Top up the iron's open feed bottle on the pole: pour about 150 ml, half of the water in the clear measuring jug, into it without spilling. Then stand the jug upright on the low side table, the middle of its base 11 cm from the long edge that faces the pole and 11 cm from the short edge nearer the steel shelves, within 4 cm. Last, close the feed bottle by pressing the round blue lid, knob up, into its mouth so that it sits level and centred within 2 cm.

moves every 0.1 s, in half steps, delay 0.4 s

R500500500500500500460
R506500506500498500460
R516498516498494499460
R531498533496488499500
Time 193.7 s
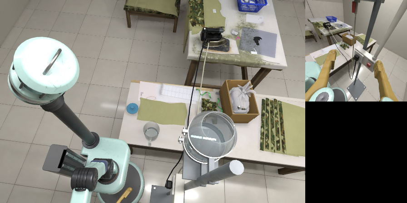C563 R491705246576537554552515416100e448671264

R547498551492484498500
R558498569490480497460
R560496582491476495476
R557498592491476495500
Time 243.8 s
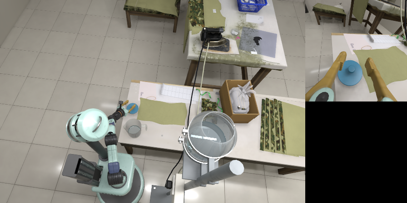C563 R464847420550544575583500445052e441796331

R502522501
R503538503
R504548506
R504550506
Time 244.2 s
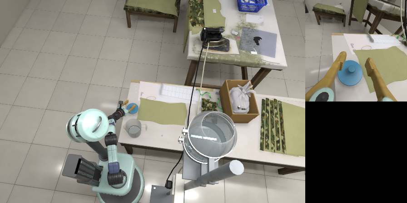C563 R464847420550544575583500445052e441796331

R503546503
R501538503
R501530503
R501524503
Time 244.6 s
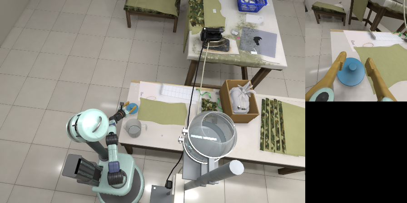C563 R465855421550544575583500445052e441802333

R501520503
R500512500
hold
R500500500
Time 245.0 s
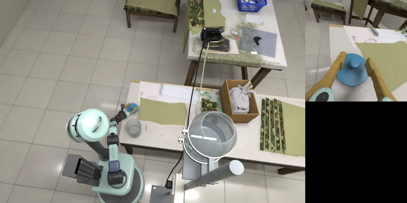C563 R465862421550544575583500445052e441809334

R500500500500500500460
R500500500500502500460
R500500500500500500460
hold
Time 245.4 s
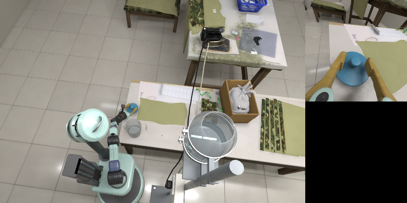C563 R465865421550544575583500445052e442812334

R500498500500500500460
hold
hold
R501500498
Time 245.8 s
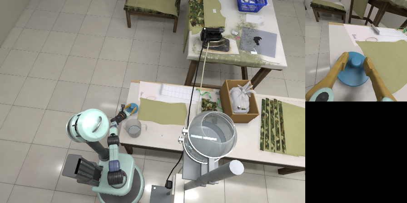C563 R465865422550544575583500445029e441813334

hold
hold
hold
hold
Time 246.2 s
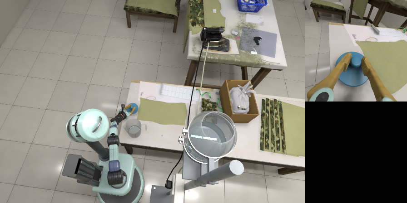C563 R465865422550544575583500444026e441813334

R500486500
R500470500
R500446500
R500424500
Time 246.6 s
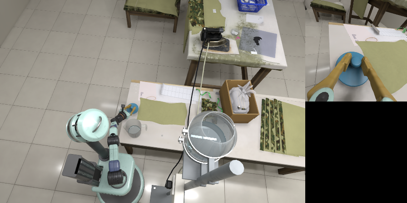C563 R465865421550544575583500444026e441812334

R501406498
R501396498
R500392500
R500392500
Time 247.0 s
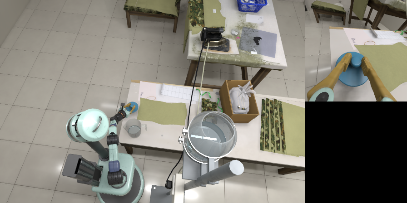C563 R465859422550544575583500445026e442807334

R506392496502502501500
R514394490502504501500
R531404474501510498500
R549416459501514498500
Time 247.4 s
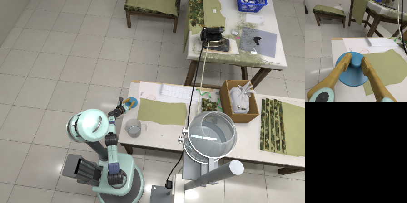C563 R465835421550544575583500445026e442793330

R559428446501518498500
R564438437500522500500
R566446431500524500500
R568450427498524499500
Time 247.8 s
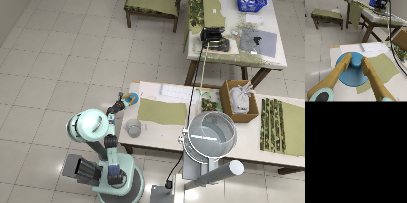C563 R470813418553544572581500441026e443783325

R565452422499524497500
R564456418501526498500
R560456416500526500500
R557456413500526500500
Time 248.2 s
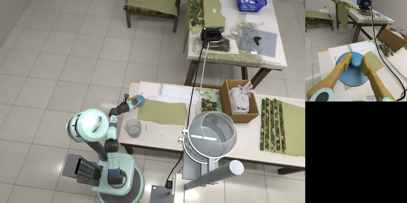C563 R483800404563544564571501430026e447773317

R553456412498526499500
R550456409499526497500
R546452410501526498500
R542450408500526500500
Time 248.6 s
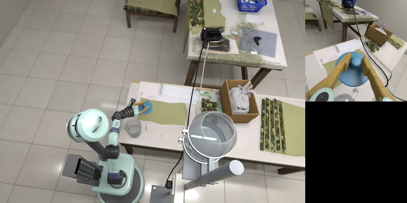C563 R496790387573544553558501419026e450765306

R538448407498526499500
R534448408499526497500
R530446407499526497500
R527446404500526500500
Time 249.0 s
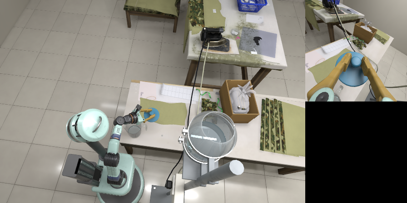C563 R506780368581544539544501410026e451761296

R523448402500526500500
R519450401499528497500
R515450402499528497500
R509450400499528497500
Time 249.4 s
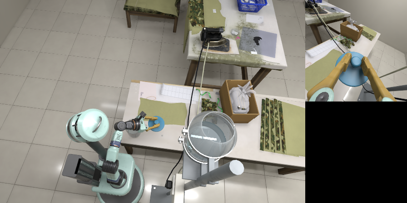C563 R513769349586544525528500404026e451759288

R505450399501528498500
R501452398500528500500
R498458407498526499500
R497464419499522497500
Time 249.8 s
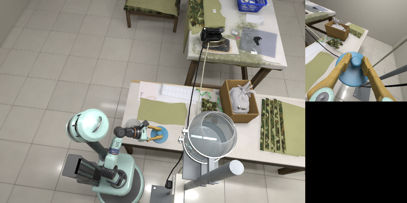C563 R516759328589544509510500401026e450758281

R496472442499518497500
R496482461500512500500
R500490481
hold
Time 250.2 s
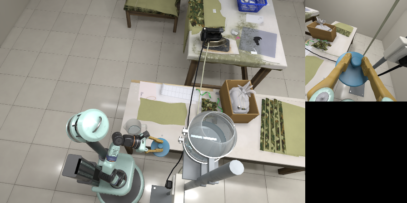C563 R516749308589544494493500400026e448758278

hold
hold
hold
R500496500
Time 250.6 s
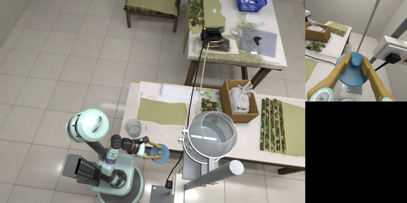C563 R515746301589544488487500401026e448758278

R500492500e500490500
R500484500e499482497
R498476499e499474497
R498470499e500470500
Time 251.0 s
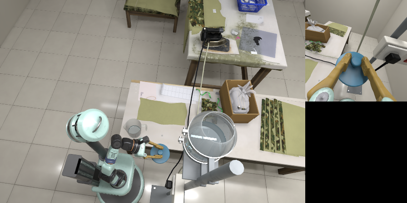C563 R515746301589544488486500401026e448758278

R500466500e500464500
R500460500e501460503
R500452500e503458505
R500446500e505456510
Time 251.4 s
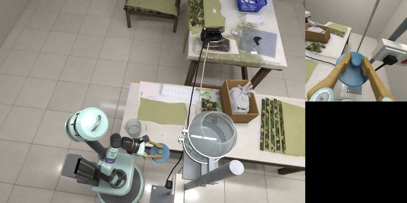C563 R515742301589544488486500401026e448755278

R501448498e503456509
R501456498e501458503
R500460500e500460500
R500460500e500460500
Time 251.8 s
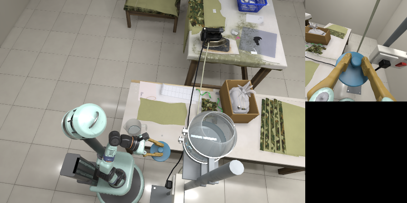C563 R515733301589544488486500401026e449747279

R500462500e499460497
R500460500e500460500
R500460500e500460500
R500458500e501460503
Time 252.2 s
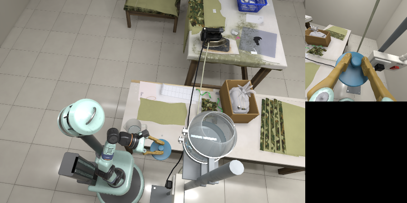C563 R515723301589544488486500401026e449738280

R500458500e500460500
R500460500e499458497
R501462498e497458495
R501460498e499458497
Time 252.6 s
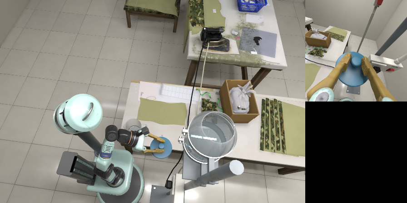C563 R515714301589544488486500401026e449730280

R500456500e501458503
R500456500e501458503
R500458500e500458500
R500460500e499458497
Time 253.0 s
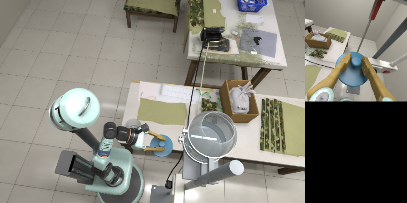C563 R515706301589544488486500401026e449721280

R500456500e500458500
R500456500e500458500
R500458500e499458497
R500456500e500458500
